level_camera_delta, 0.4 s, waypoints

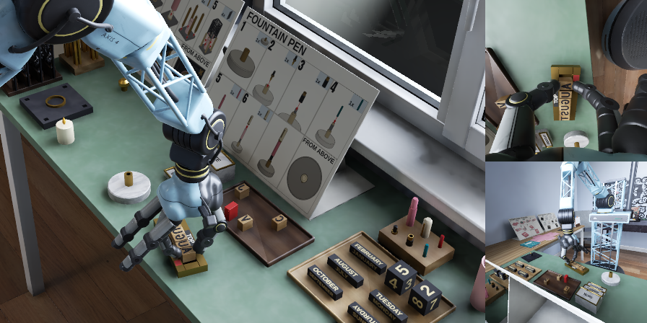R -59 1067 1101, -4 100 -2, -93 -4 -35, 21, tips 0 -23 176, 30 125 156, 0 21 179, -30 125 156. Camera 1113, 3 62 79, 100 -4 0

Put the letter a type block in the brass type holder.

R498501506500500500485t500506498i500500500m500489496r500500500
